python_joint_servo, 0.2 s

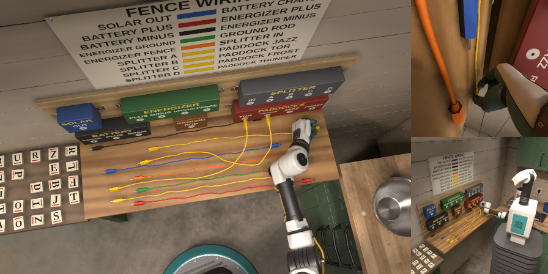R joints 15 28 71 -27 -46 -3, 507 -593 14, -2 -83 -56, 100 -3 1, 1, tips 14 36 124, 17 60 125, 7 44 65, -10 41 57, -21 40 52. Torso joints 428. Base. Camera 288 -89 1293, 25 -10 -96, -37 -93 0
arm.servo_j([0.258, 0.494, 1.240, -0.471, -0.795, -0.045])
arm.gripper.move(0.001)
arm.move_thumb(0.014, 0.036, 0.124)
arm.move_index(0.017, 0.060, 0.125)
arm.move_middle(0.007, 0.044, 0.065)
arm.move_ring(-0.010, 0.041, 0.057)
arm.move_little(-0.021, 0.040, 0.052)
torso.move(0.428)
base.move(0.000, 0.000, 0.000)

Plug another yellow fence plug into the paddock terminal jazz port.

arm.servo_j([0.259, 0.496, 1.248, -0.463, -0.804, -0.053])
arm.gripper.move(0.000)
arm.move_thumb(0.016, 0.045, 0.121)
arm.move_index(0.017, 0.049, 0.121)
arm.move_middle(0.007, 0.045, 0.063)
arm.move_little(-0.021, 0.041, 0.051)
